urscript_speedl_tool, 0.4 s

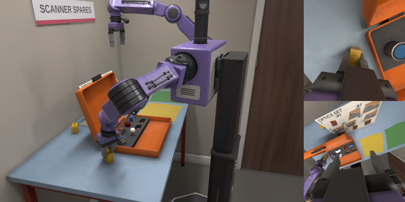R -210 158 1379, 0 100 0, 47 0 88, 94. L -227 610 903, -16 97 18, 76 0 65, 29. Base. Camera 1453, -1 36 93, 100 2 0

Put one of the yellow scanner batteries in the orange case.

speedl(in_tool([0.000, 0.000, 0.000, 0.00, 0.00, 0.00]), a=5) # right
rq_move(0) # right
speedl(in_tool([0.041, 0.009, -0.143, -0.01, 0.00, 0.01]), a=5) # left
rq_move(202) # left
set_base([0.000, 0.000, 0.000])
